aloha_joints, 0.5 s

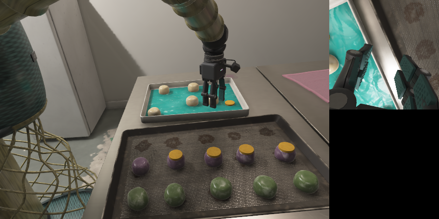R joints 111 40 47 97 105 60 -74, 777 -250 107, 0 0 -100, -86 -52 0, 51. Torso joints 690. Base. Camera 408 -894 496, 23 84 -49, 94 -32 -11
[1.946, 0.696, 0.820, 1.697, 1.833, 1.055, -1.293, 0.46, 0.690, 0.000, 0.000, 0.000]

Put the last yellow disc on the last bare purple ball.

[1.853, 0.558, 0.901, 1.482, 1.893, 1.097, -1.582, 0.46, 0.690, 0.000, 0.000, 0.000]
